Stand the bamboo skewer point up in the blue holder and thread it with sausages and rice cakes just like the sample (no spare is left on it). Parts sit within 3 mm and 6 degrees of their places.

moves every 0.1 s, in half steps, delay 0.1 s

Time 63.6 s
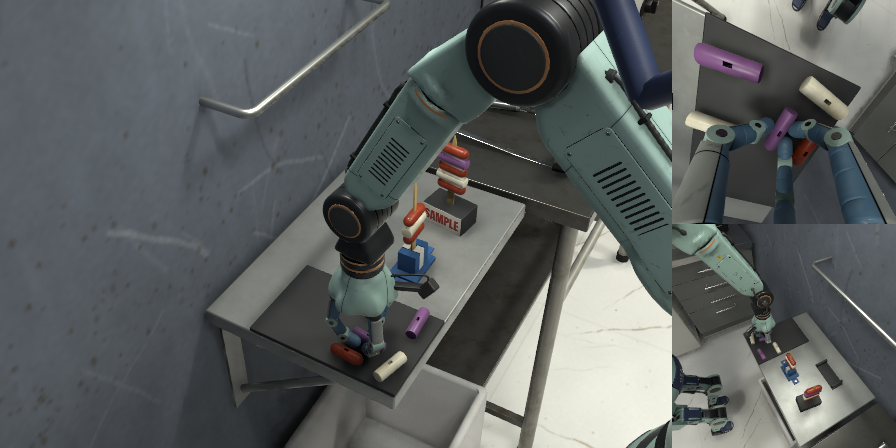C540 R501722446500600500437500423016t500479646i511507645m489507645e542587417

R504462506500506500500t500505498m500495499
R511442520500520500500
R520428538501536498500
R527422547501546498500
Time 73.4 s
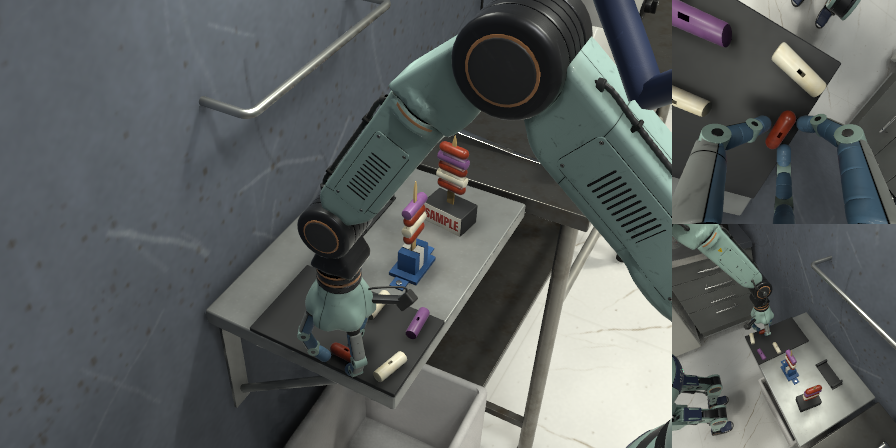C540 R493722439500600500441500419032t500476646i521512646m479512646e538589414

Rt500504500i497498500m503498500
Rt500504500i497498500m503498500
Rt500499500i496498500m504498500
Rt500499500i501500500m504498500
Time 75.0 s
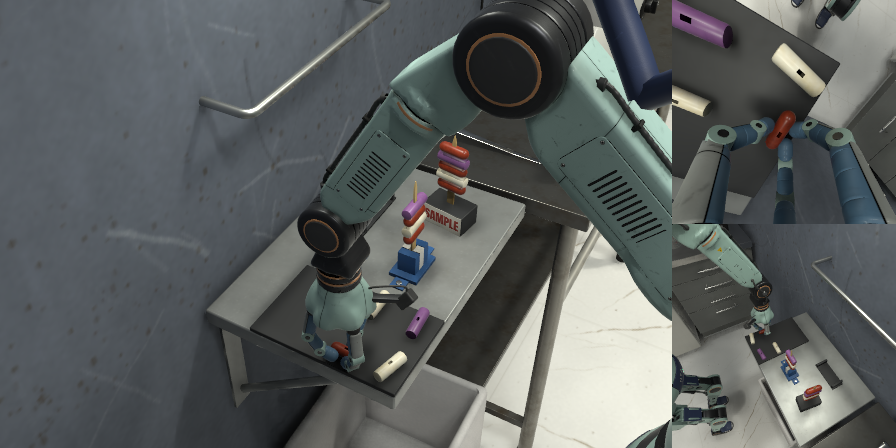C540 R493720440500600500441500420017t500479647i511509644m488509644e539588414

R528428544501538498500
R536422556501548498500
R538420561501552498500
R540418562499554497500
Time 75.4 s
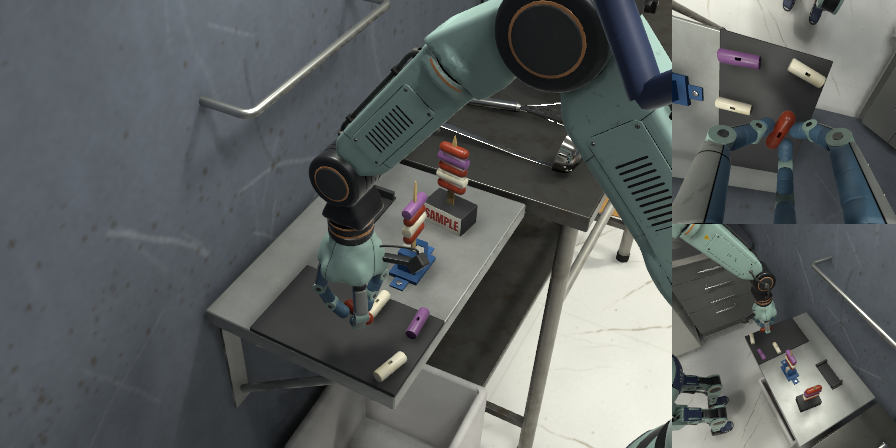C540 R500703450500600500419500441017t500479647i511509644m488509644e551578412

R540422562499554497500
R539424564501554498500i499497499m501496499
R542424567502556496500
R545430571502558496500
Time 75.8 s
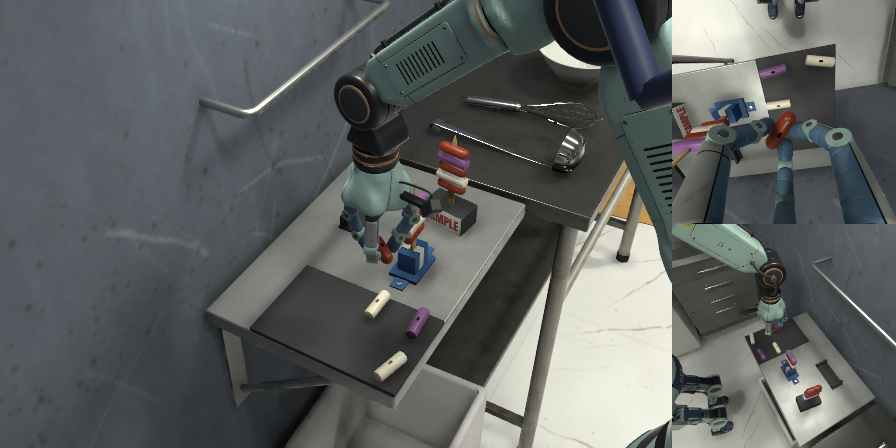C540 R509685464501600500402501480017t500479647i511509644m488509644e560574412

R546438574501560498500m502497499
R549450580501562498500
R551470580500560496500
R548496577500554496500
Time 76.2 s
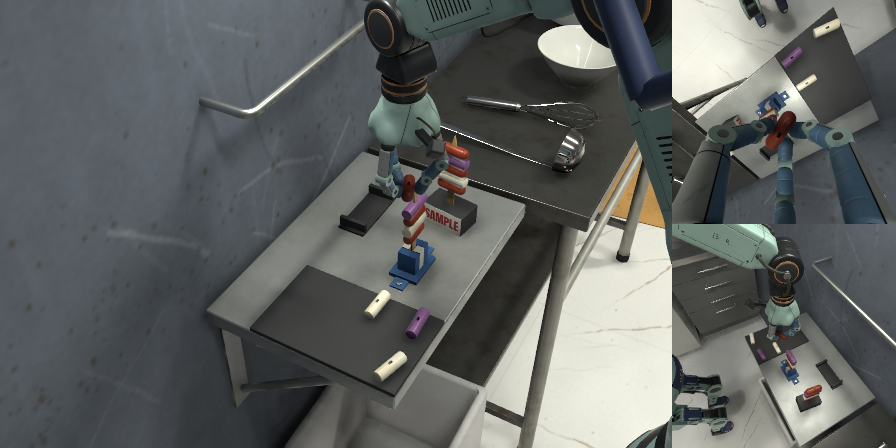C540 R519673478502600499402502520017t500479647i511508644m488509644e563573415

R541518565501542498500
R528520544503528499500
R517512525503518499500
R508506512
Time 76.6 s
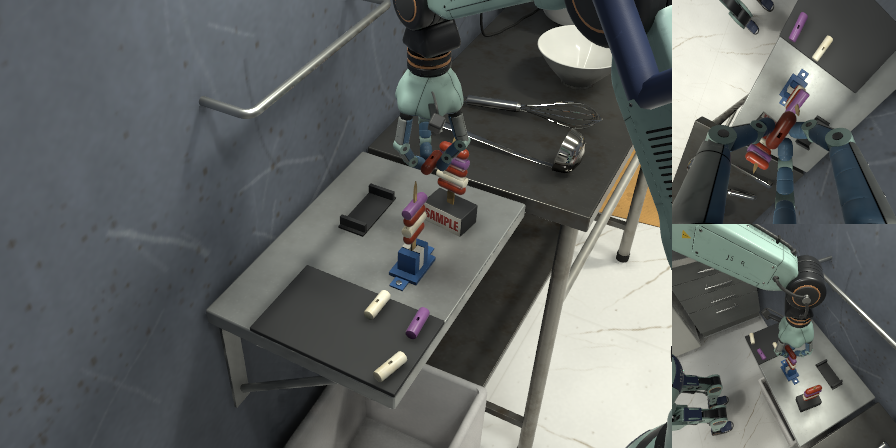C540 R528675492503600498414504551016t500480646i511508644m489509644e564577423

hold
hold
hold
hold
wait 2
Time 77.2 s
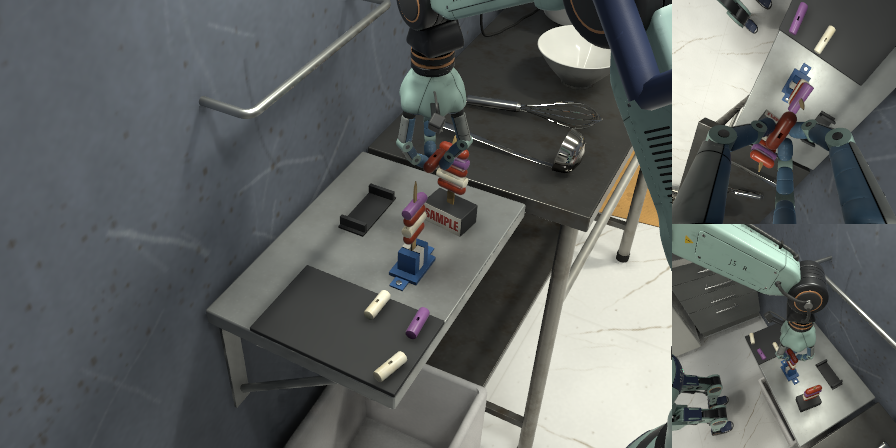C540 R529676494503600499416503553016t500480646i511508644m489508644e564578424

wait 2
R491502496498500499500
R483502490
R477504487497500497500t500505498i498497499m502498499
R475506487
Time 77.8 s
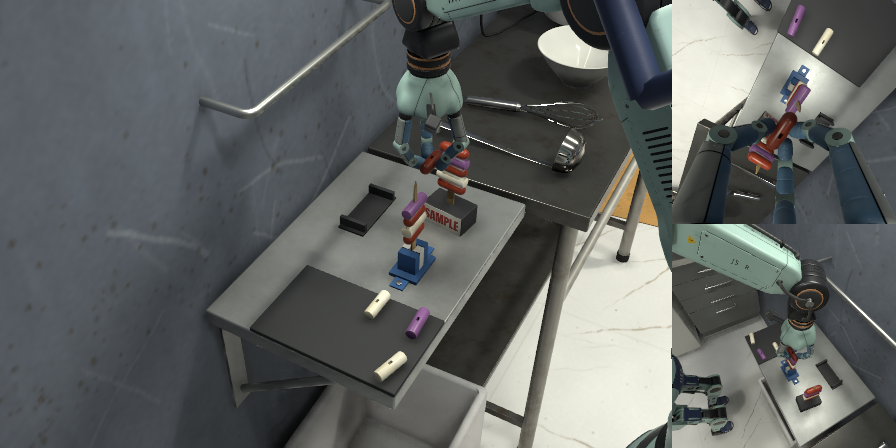C540 R526676492504600498416505553015t500481646i511508644m489508644e562579424

R478508490498498499500
R482508492498498499500
R489508495
R495510498
